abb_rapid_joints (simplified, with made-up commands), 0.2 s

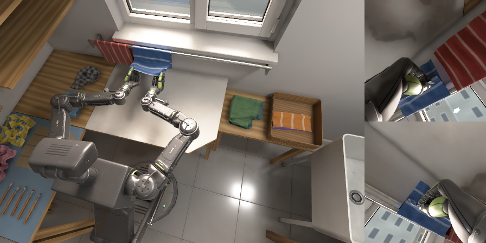R joints 88 24 -99 95 9 -70 -85, 669 -73 1005, 92 1 38, 38 0 -92, 0, tips 15 40 125, 23 50 126, 4 49 126, -12 47 122, -28 49 109. L joints 89 31 -101 99 9 -66 -84, 671 122 1002, 92 -1 38, -38 0 92, 0, tips 14 -42 125, 21 -50 126, 4 -50 126, -12 -47 122, -28 -50 109. Torso joints 332. Base. Camera 56 -425 1887, 36 16 -92, 26 -96 -7
T_ROB_R: MoveAbsJ [88.3,23.6,-99.2,95.3,9.2,-70.0,-84.6], v10, fine, tool0;
T_ROB_R: g_MoveTo 0.0;
T_ROB_R: Set_thumb [15.4,40.4,124.8];
T_ROB_R: Set_index [23.4,49.7,125.5];
T_ROB_R: Set_middle [4.2,48.6,126.2];
T_ROB_R: Set_ring [-12.5,46.7,121.9];
T_ROB_R: Set_little [-27.5,49.0,109.1];
T_ROB_L: MoveAbsJ [89.5,31.2,-101.1,98.7,8.6,-65.6,-84.0], v10, fine, tool0;
T_ROB_L: g_MoveTo 0.0;
T_ROB_L: Set_thumb [13.9,-41.6,124.8];
T_ROB_L: Set_index [21.2,-50.2,125.6];
T_ROB_L: Set_middle [3.8,-49.9,125.8];
T_ROB_L: Set_ring [-12.5,-47.1,122.0];
T_ROB_L: Set_little [-28.0,-49.5,108.7];
Set_torso [332.3];
Set_base [0.0,0.0,0.0];

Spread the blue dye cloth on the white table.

T_ROB_R: MoveAbsJ [89.3,24.1,-98.7,96.7,10.9,-70.8,-85.6], v50, fine, tool0;
T_ROB_R: Set_thumb [18.0,63.4,114.3];
T_ROB_R: Set_index [19.7,36.5,119.6];
T_ROB_R: Set_middle [4.8,40.5,122.0];
T_ROB_R: Set_ring [-12.5,46.6,121.9];
T_ROB_R: Set_little [-27.5,48.9,109.1];
T_ROB_L: MoveAbsJ [90.5,31.4,-100.7,99.7,10.3,-66.4,-85.2], v50, fine, tool0;
T_ROB_L: Set_thumb [17.1,-65.3,114.8];
T_ROB_L: Set_index [19.5,-36.4,119.9];
T_ROB_L: Set_middle [4.5,-42.8,122.4];
T_ROB_L: Set_ring [-12.5,-47.0,122.0];
T_ROB_L: Set_little [-28.0,-49.4,108.7];
Set_base [0.0,0.1,0.0];
